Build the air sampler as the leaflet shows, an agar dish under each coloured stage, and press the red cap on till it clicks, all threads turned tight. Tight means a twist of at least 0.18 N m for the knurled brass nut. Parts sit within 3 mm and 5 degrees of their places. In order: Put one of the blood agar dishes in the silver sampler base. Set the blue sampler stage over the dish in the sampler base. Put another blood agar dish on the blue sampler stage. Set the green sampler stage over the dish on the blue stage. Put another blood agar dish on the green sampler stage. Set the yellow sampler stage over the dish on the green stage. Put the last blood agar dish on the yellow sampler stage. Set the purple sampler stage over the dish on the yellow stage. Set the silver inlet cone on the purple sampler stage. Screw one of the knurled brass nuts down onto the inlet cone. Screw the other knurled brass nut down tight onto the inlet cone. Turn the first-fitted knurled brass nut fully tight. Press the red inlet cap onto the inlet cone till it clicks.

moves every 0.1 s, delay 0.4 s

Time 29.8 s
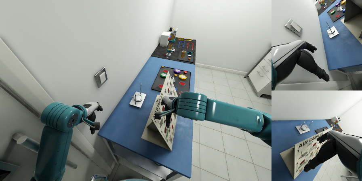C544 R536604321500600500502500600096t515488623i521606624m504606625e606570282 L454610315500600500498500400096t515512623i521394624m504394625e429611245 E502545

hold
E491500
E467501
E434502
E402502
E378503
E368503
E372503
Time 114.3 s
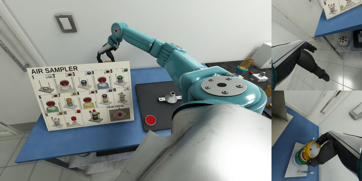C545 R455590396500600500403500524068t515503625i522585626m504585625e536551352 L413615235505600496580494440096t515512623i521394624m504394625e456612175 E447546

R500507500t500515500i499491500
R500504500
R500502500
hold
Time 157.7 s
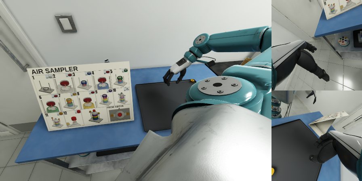C545 R555596360499600500404499474040t515520624i521574625m504575625e603520312 L413615235505600496580494440096t515512623i521394624m504394625e456612174 E447546

R530524489
R519519494500499499500
R510514497
R504508499
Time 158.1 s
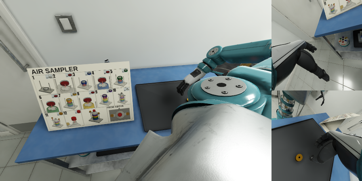C545 R574608353500600500405500468040t515520624i521574625m504575625e607523306 L413615235505600496580494440096t515512623i521394624m504394625e456612174 E447546

hold
hold
hold
hold
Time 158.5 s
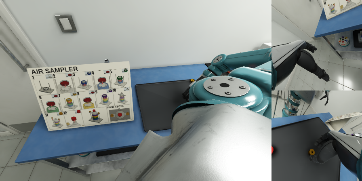C545 R581615350500600500406500467040t515520624i521574625m504575625e608527305 L413615235505600496580494440096t515512623i521394624m504394625e456612174 E447546

hold
R500506500i500499500
R500512499t500508499i499495499m500497499
R500512500t500501500i500498500m500498500
R500509500t500505500i500496500m500498500
R499505500t501514497i500491498m500495499
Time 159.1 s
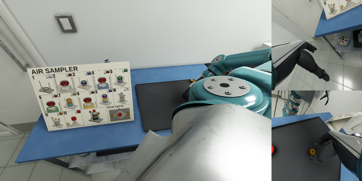C545 R581616351500600500406500467040t515520624i521574625m504575625e608527305 L413615235505600496580494440096t515512623i521394624m504394625e456612174 E447546

Rt500502500i500498500m500499500
Rt499494501i500504501
R500500500t499490502i500506501m500502501
Rt500499501i500499501m500498501
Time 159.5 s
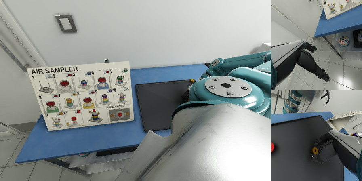C545 R581620350500600500406500467032t515525624i521570625m504572625e608529307 L413615235505600496580494440096t515512623i521394624m504394625e456612174 E447546

Rt500505500i500495500m500496500
Rt500506500i500494500m500495500
Rt500505500i500494500m500495500
Rt500504500i500494500m500495500
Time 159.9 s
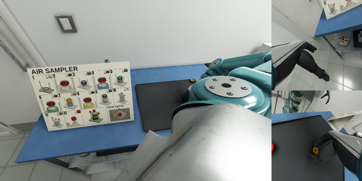C545 R581621350500600500406500467034t515522624i521571625m504571625e608530307 L413615235505600496580494440096t515512623i521394624m504394625e456612174 E447546

Rt500504500i500494500m500495500
Rt500501500i500498500m500499500
Rt501507498i500495498m500499499
Rt501514496i499492497m500497498
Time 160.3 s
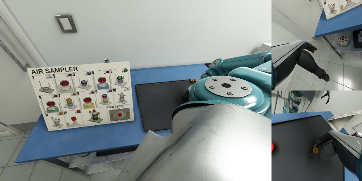C545 R581621350500600500406500467022t515528625i521564626m504565626e608530307 L413615235505600496580494440096t515512623i521394624m504394625e456612174 E447546

Rt502517495i499490496m500495498
R500499500
R499490501i500489496m501494498e499493500
R497480502e499487498
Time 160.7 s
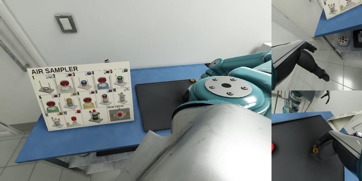C545 R581621350500600500406500467020t515529625i521562626m504564625e608530307 L413615235505600496580494440096t515512623i521394624m504394625e456612174 E447546

R487472507t501516495i499489497
R477467514
R468467520
R463471524
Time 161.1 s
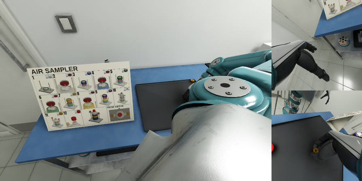C545 R581618351501600500406500467018t515530624i522562625m504563625e607528307 L413615235505600496580494440096t515512623i521394624m504394625e456612174 E447546

R460475526
R459477526
R458478525
R457479525
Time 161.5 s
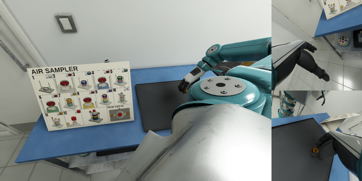C545 R570604357501600500406501467018t515530624i521562626m504563625e606523308 L413615235505600496580494440096t515512623i521394624m504394625e456612174 E447546

R456480525
R455481524
R455481522
R455481521
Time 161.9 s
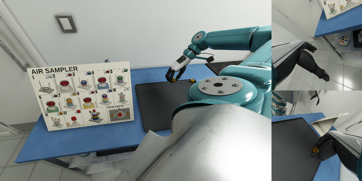C545 R552594368501600500406501467018t515530624i521562626m504563625e601523317 L413615235505600496580494440096t515512623i521394624m504394625e456612174 E447546

R454482520501501501500
R453483519501503501500
R452484518500506500500
R451485516500509500500
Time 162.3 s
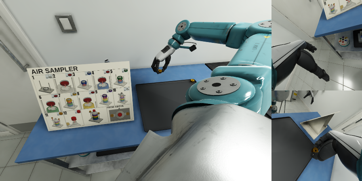C545 R533586378501600500406501467018t515530624i521562626m504563625e593527329 L413615235505600496580494440096t515512623i521394624m504394625e456612174 E447546

R449486514500511500500
R449486512501511500500
R449488510501511501500
R448490508501512501500
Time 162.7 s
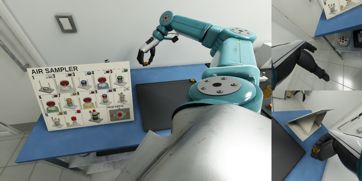C545 R512579386500600499404500472018t515530624i521562626m504563625e581535340 L413615235505600496580494440096t515512623i521394624m504394625e456612174 E447546

R447491506500512500500
R447492504500511500500
R447494502501511500500
R447495501501511500500e461497505
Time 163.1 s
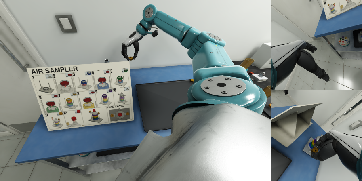C545 R490573391500600500401500489018t515530624i521562626m504563625e565541348 L413615235505600496580494440096t515512623i521394624m504394625e456612174 E447546

R446498502501512501500
R447503502501512501500t503516495
R452513501500511500500
R460523501500509500500
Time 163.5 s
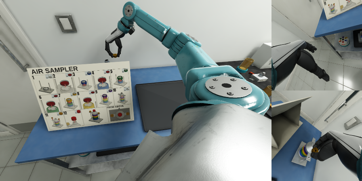C545 R468570392501600500400501506018t515530624i521562626m504563625e548543353 L413615235505600496580494440096t515512623i521394624m504394625e456612174 E447546

R473529501501506501500
R486529501501504501500
R496522501500502500500
R499513500
